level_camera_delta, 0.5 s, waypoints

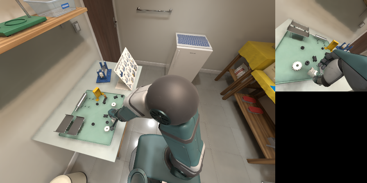R -179 677 249, -9 99 -10, -70 1 72, 33, tips 15 23 124, 21 71 126, 4 71 125. Base. Camera 803, 0 80 60, 100 0 0

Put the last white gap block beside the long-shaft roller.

R477558523500501501499t500500500m500500500 B500500500
